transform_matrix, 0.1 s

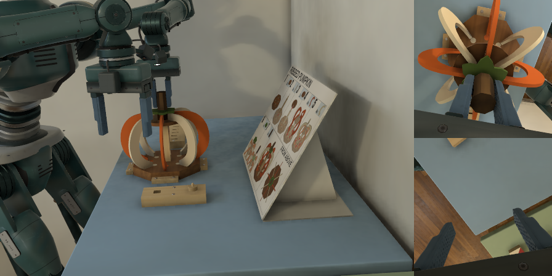R 472 -290 229, 0 0 -100, 100 4 0, 82. L 369 87 191, 0 0 -100, -95 -32 0, 26. Base. Camera 911 -1013 455, -34 89 -29, 94 34 -6
right matrix: -0.036 0.999 -0.001 0.472 0.999 0.036 0.000 -0.290 0.000 -0.001 -1.000 0.229; gripper: 0.082
left matrix: 0.315 -0.949 0.004 0.369 -0.949 -0.315 0.004 0.087 -0.003 -0.005 -1.000 0.191; gripper: 0.026
base: 0.000 0.000 0.000

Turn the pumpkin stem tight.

right matrix: -0.036 0.999 -0.001 0.473 0.999 0.036 0.000 -0.290 0.000 -0.001 -1.000 0.229
left matrix: -0.159 -0.987 -0.003 0.369 -0.987 0.159 0.005 0.087 -0.004 0.004 -1.000 0.189; gripper: 0.000
